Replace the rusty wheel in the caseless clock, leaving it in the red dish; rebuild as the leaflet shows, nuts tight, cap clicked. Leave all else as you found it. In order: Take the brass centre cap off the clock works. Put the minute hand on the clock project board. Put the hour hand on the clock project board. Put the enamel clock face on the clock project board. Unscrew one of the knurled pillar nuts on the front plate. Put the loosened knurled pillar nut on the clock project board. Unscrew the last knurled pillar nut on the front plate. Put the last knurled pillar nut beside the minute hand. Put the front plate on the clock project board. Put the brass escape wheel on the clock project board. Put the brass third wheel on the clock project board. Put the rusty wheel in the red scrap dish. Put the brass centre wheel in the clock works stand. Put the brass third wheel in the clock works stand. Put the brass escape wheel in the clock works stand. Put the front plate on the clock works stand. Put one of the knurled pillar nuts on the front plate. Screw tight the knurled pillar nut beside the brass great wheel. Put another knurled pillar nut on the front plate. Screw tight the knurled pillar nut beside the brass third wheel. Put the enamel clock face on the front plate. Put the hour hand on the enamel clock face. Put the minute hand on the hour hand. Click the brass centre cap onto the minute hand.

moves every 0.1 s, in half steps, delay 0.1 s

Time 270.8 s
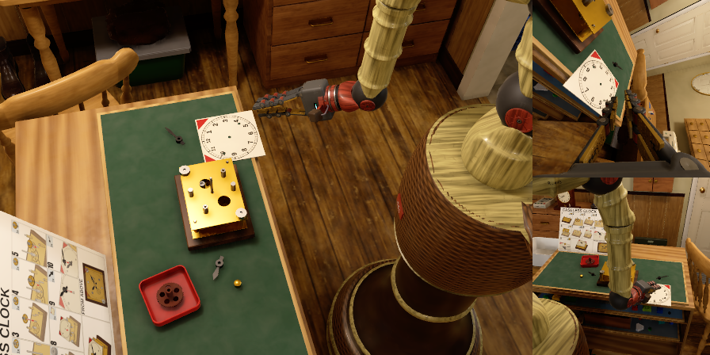C555 R503778492410540518467411532015e576646471

R527562518521462532500
R522566515519462533500
R514570510518462534500
R509568503515464533500
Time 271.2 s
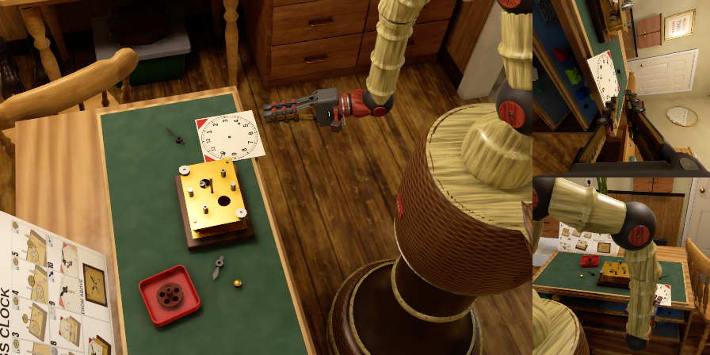C555 R509791496401516496483402510015e582675493

R506554501510474527500
R504536499507484517500
R503516498504492507500
hold
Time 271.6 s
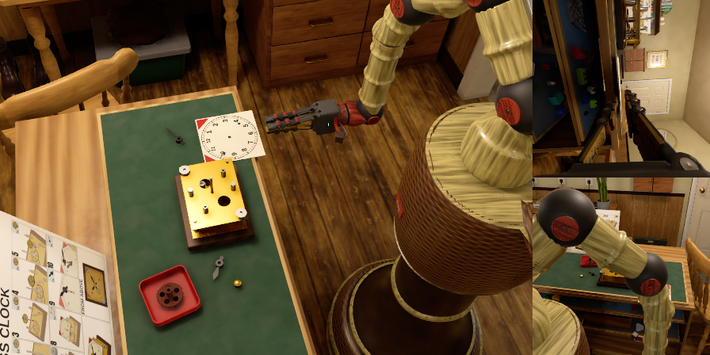C555 R510803497403497476503400501015e585700501

hold
hold
hold
hold
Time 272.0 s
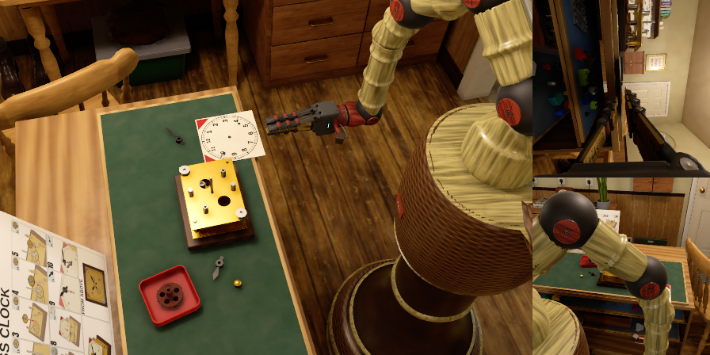C555 R510803497403497475503400500015e585701501

R501498497
R501496494e507504481
Re507504481
hold
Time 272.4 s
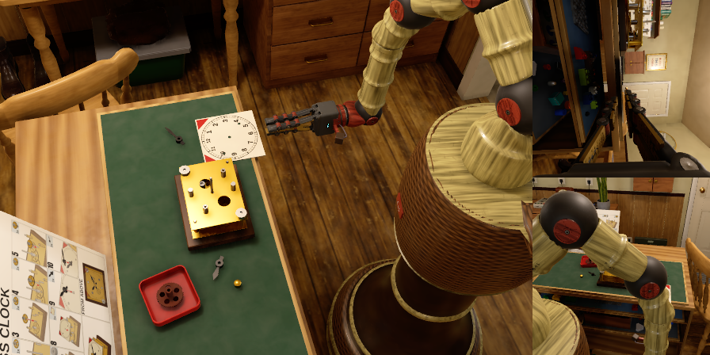C555 R510804497403497475503400500015e585702500

hold
R486498493
R468496485500502500500
R459496482
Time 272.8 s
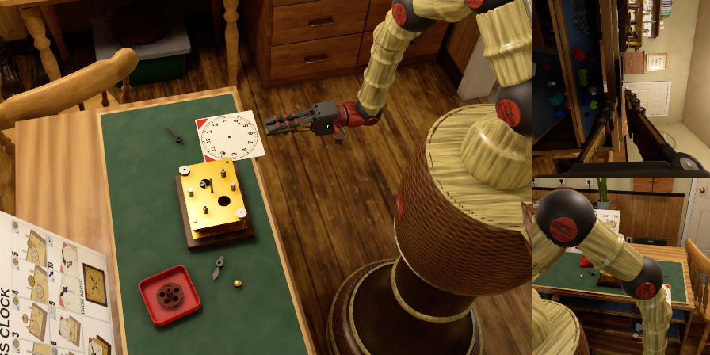C555 R509803496403497475503400500015e585702499

R461496485500502500485
R472496490
R482496495
hold
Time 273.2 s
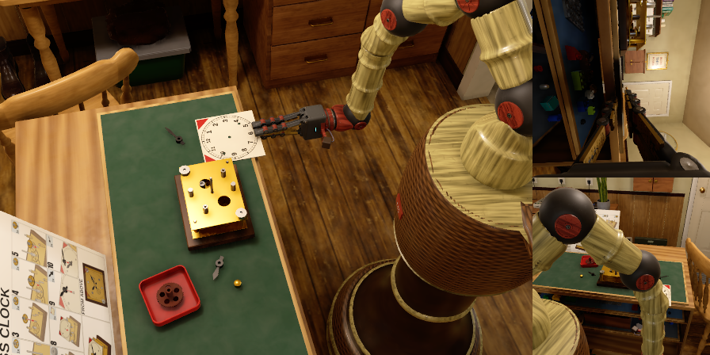C555 R500804493403498476502400500015e579702495

R499494498
hold
hold
hold
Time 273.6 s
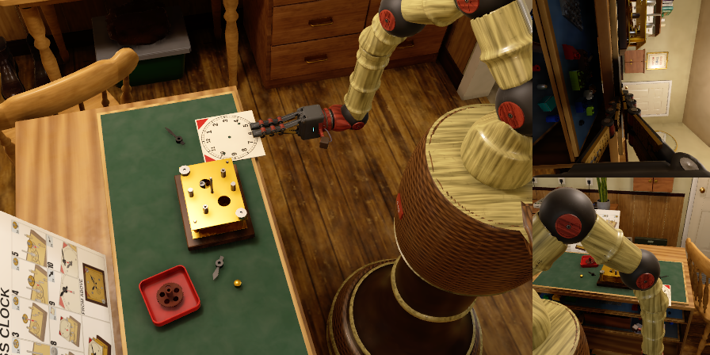C555 R499803493403497476503400500003e578701495

hold
R502488499
R500476500
R500450500
